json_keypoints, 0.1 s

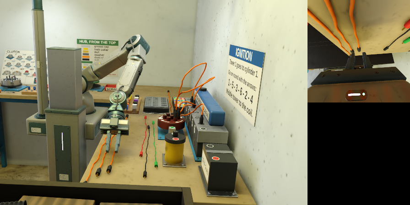R -438 -293 55, -76 -6 -65, 8 -100 0, 23. Base. Camera -1422 -523 512, 96 8 -26, 9 -99 4
{"arm": {"points": [-346.4, -285.9, 132.8, -439.4, -271.9, 55.3, -435.9, -314.4, 55.2]}, "base": [0.0, 0.0, 0.000]}

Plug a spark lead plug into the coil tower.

{"arm": {"points": [-350.0, -286.2, 131.2, -443.0, -272.2, 53.8, -439.5, -314.7, 53.6]}}
